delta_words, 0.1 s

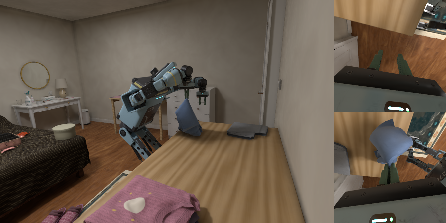R 140 237 1410, 1 99 17, -100 0 2, 4. L 338 374 1829, 0 100 0, -90 0 43, 40. Base. Camera 1333, -1 24 97, 100 4 0

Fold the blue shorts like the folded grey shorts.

R left 2 up 1 near 3 tipaway 0 close 4 L right 0 tipaway 0 B500500500
